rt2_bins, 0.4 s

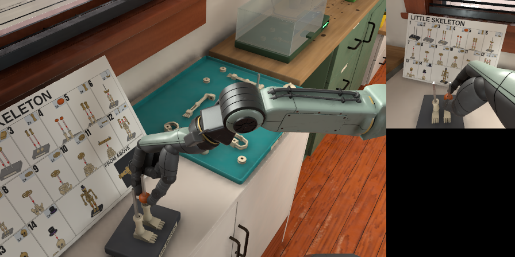R 502 311 112, 8 48 -87, 98 -20 -2, 8, tips 20 38 149, 21 77 150, 9 53 81, -13 50 72. Camera 165 718 694, 38 -68 -63, -87 -49 0

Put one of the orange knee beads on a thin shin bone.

0 129 128 121 128 128 128 255 128 128 128 128 128 128 128 128 128 128 128 128
